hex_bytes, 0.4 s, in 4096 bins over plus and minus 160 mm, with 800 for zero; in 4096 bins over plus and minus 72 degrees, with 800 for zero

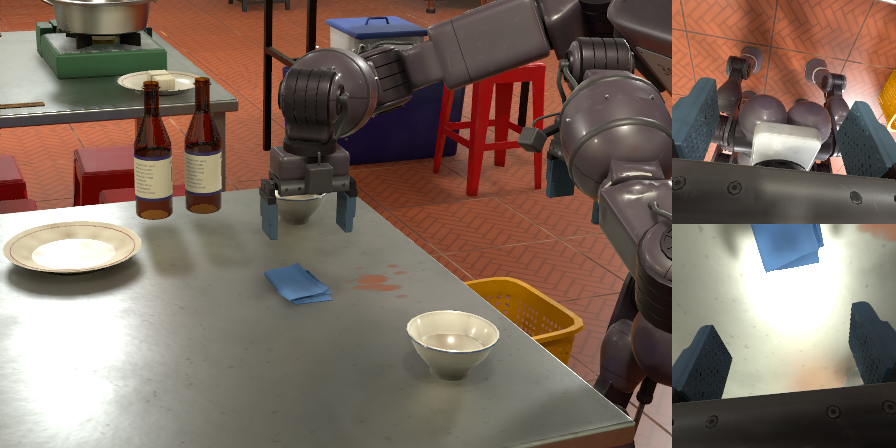R -21 531 1396, -1 100 1, 94 0 35, 94. L 332 471 1353, 0 100 0, -38 0 93, 94. Camera 1273, 1 36 93, 100 -3 0

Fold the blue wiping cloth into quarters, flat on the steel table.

88A8558757F780A6D61C1800800800800800800000
